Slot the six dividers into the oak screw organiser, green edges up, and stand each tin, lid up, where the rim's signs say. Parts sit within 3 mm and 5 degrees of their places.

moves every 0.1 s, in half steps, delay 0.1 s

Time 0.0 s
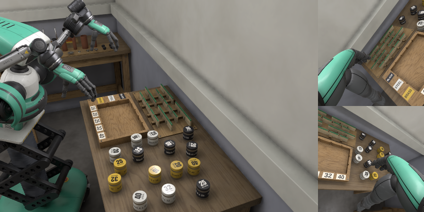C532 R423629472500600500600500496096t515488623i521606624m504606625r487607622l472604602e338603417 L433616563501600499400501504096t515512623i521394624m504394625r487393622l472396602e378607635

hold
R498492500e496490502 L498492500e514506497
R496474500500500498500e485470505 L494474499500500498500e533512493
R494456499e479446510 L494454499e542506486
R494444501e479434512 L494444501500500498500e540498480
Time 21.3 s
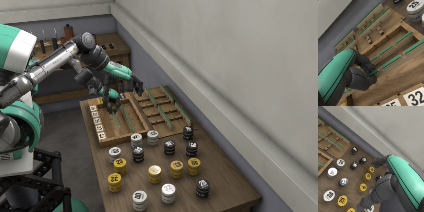C532 R469614447501600500594499535096t515488623i524605624m506606625r490540567l478539560e406583364 L444678519499600502407500463001t515462624i524446625m506446625r490458556l478459551e377638583

L502512498
L500512500502500500500
L500512502e500498500
L500510500
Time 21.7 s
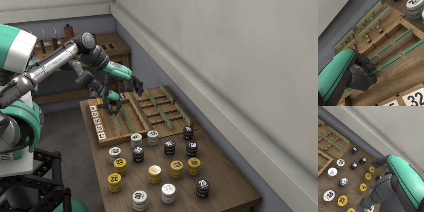C532 R469614447501600500594499535096t515488623i524605624m506606625r490540567l478539560e406583364 L445681519498600504407500463001t515462624i524446625m506446625r490458556l478459551e378639582

L500510500
L498512500
L500512500
L500512500
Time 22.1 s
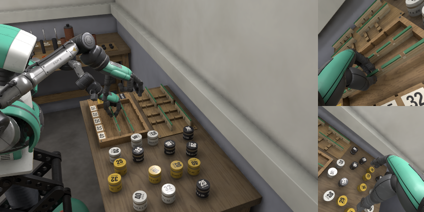C532 R469614447501600500594499535096t515488623i524605624m506606625r490540567l478539560e406583364 L445683519498600504407500463001t515462624i524446625m506446625r490458556l478459551e378639582

L500512500
L498510500
L500510500
L500512500
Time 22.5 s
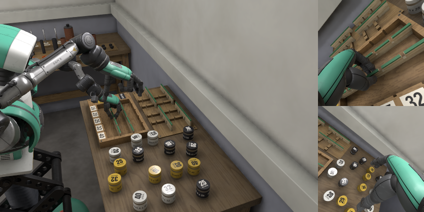C532 R469614447501600500594499535096t515488623i524605624m506606625r490540567l478539560e406583364 L445686519498600504407500463001t515462624i524446625m506446625r490458556l478459551e377640582

hold
hold
hold
Lt501492498i499505499m500503499
L498500500t500498500i500501500m500501500
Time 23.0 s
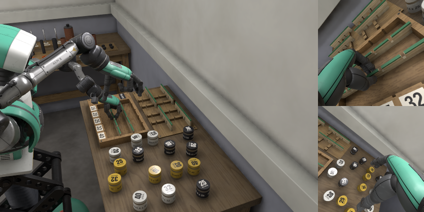C532 R469614447501600500594499535096t515488623i524605624m506606625r490540567l478539560e406583364 L445687519498600504407500463001t515462624i523446625m506446625r490458556l478459551e377641582

Lt500501500i500499500m500499500
Lt500501500i500498500m500498500
Lt500502500i500498500m500498500
Lt500502500i500497500m500497500
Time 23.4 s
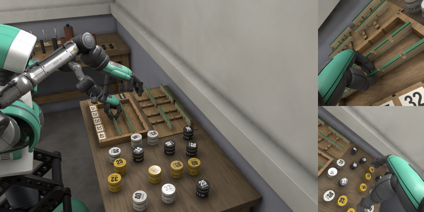C532 R469614447501600500594499535096t515488623i524605624m506606625r490540567l478539560e406583364 L444687519498600504407500463005t515464625i524444626m506444625r490458556l478459551e377641582

Lt500506500i500493500m500493500r500501502l500501501
L500496500t500507500i500491500m500492500r501503503l501503503
L500478500m500493500r500501506l501502505
L506460501r500501504
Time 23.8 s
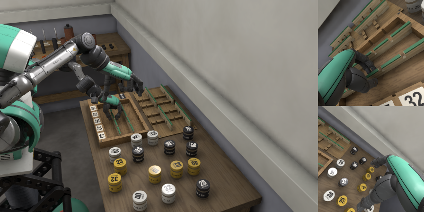C532 R469614447501600500594499535096t515488623i524605624m506606625r490540567l478539560e406583364 L444686519498600504407500463018t515470625i524437626m506437625r490460558l478461553e377641582

L526450501r500500503
L552454501498500500500r500500502l500499503e527476487
L580468504r500500502l500500504
L596486505r500500502
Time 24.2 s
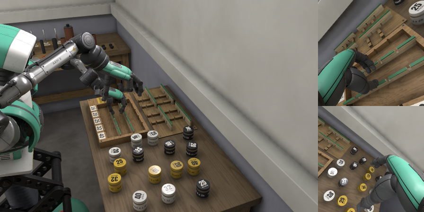C532 R469614447501600500594499535096t515488623i524605624m506606625r490540567l478539560e406582364 L451677519498600503407500463022t515472625i524435626m506434625r490460563l478461557e380637581

L604498504498500498500r500500502
L606500504r500500502
L606500506498500498500r500500502e548496460
L604498506498500498500e548492456
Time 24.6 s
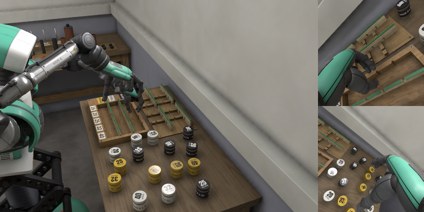C532 R469614447501600500594499535096t515488623i524605624m506606625r490540567l478539560e406582364 L472676520498600502407499463023t515472625i524434626m506434625r490460565l478461560e390637574

L604498504e549496451
L604500504498502496500e547498446
L602502504e546498442
L594506505498500496500e542498442
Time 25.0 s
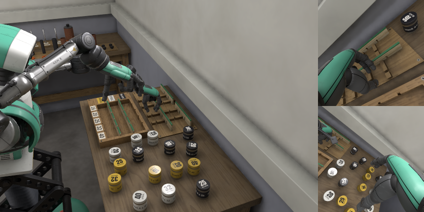C532 R469614447501600500594499535096t515488623i524605624m506606625r490540567l478539560e406582364 L493676521499600500407499464023t515472625i524434626m506434625r490460566l478461560e400636564

L570516503
L546520502
L522516502500500498500
L508506501
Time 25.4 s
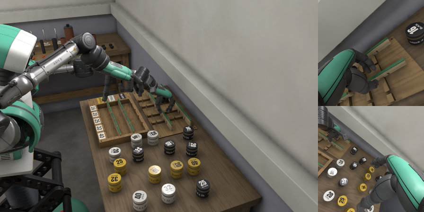C532 R469614447501600500594499535096t515488623i524605624m506606625r490540567l478539560e406583365 L506679521499600500407499464023t515472625i524434626m506434625r490460566l478461560e407636554

hold
hold
L498518504t500496500i500504500m500503500
L497534508t500494500i500506500m500505500
L497540506t500494500i500506500
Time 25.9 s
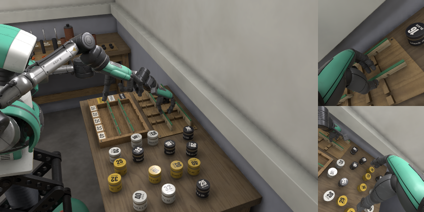C532 R469614447501600500594499535096t515488623i524605624m506606625r490540567l478539560e406582364 L507680522500600500407500464022t515472625i524435626m506435625r490460566l478461560e407637553

L498532502t500494500i500507500m500505500
L498520500t500495500i500506500m500505500
Lt500495500i500507500m500505500
Lt500494500i500507500m500505500
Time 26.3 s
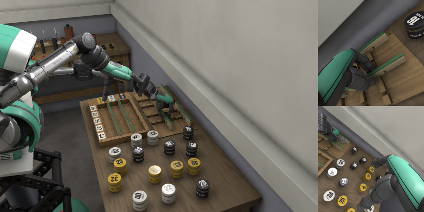C532 R469614447501600500594499535096t515488623i524605624m506606625r490540567l478539560e406583364 L506687522500600500407500464007t515464625i524443626m506441625r490460566l478461560e407640553

Lt500499499i500502499m500505500
Lm500503500
Lt501491498i498506498m500502499l501500499
Lt501485496i498508498m500503498r500500497l501500497
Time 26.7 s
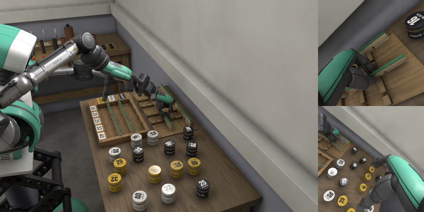C532 R469614447501600500594499535096t515488623i524605624m506606625r490540567l478539560e406583364 L506687523500600500407500464004t515464625i524445626m506445626r490460566l478461560e407640553

Lt502482494i498510497m500505496
Lt502484494r500500497
Lr500500497l501500497
L500490500r500500497
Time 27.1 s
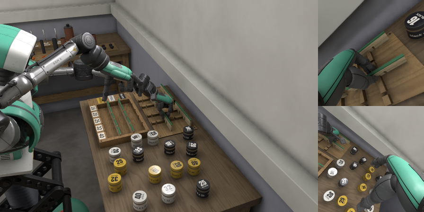C532 R469614447501600500594499535096t515488623i524605624m506606625r490540567l478539560e406583364 L506687523500600500407500464001t515462625i525446626m507445625r490460563l479461557e407640553

L500476500
L498452498r500500497l500500498
L494432497e499466506
L483432492500512500500
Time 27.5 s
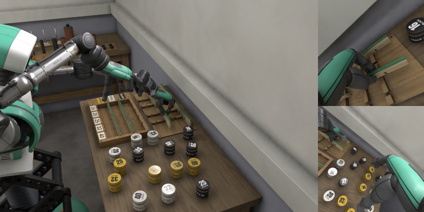C532 R469614447501600500594499535096t515488623i524605624m506606625r490540567l478539560e406583364 L506681522500600500407500464001t515461625i525447626m507444625r490460560l479461554e407638553

L467454487500532500500t502485495m499507497r500499498l500499498
L450480477500550500500
L438494472500560500500
L433498469500566500500r499499499l500499499
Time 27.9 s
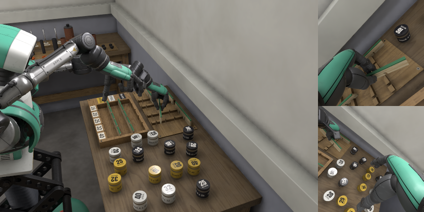C532 R469614447501600500594499535096t515488623i524605624m506606625r490540567l478539560e406583364 L499673519501600500401501487001t514462625i525447626m507444625r490460557l479460552e403635560

L431500469498568502500e457510546
L429500467498568502500
L429500467498566502500t503485495r500498499l500499499
L429502467500566502500
